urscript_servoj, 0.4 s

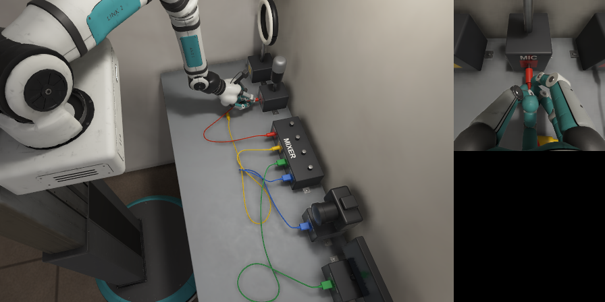R joints -46 82 92 50 -43 138, 551 316 43, 73 0 -68, -55 -59 -59, 14, tips 0 17 124, 18 -6 146, 5 6 147, 13 -17 91, -7 -3 147. Torso joints 956. Base. Camera 300 -390 936, 11 49 -87, 97 -23 0
servoj([-0.7964, 1.4303, 1.6006, 0.8756, -0.7470, 2.4045])
rq_move(232)
set_thumb([0.000, 0.017, 0.124])
set_index([0.018, -0.006, 0.146])
set_middle([0.005, 0.006, 0.147])
set_ring([0.013, -0.017, 0.091])
set_little([-0.007, -0.003, 0.147])
set_torso([0.956])
set_base([0.000, 0.000, 0.0000])

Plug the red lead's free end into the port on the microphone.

servoj([-0.7750, 1.4222, 1.5861, 0.8707, -0.7315, 2.3827])
rq_move(234)
set_thumb([0.000, 0.019, 0.121])
set_index([0.017, -0.005, 0.147])
set_middle([0.003, 0.004, 0.143])
set_ring([0.013, -0.017, 0.093])
set_little([-0.004, -0.002, 0.144])
set_base([0.000, 0.000, -0.0001])
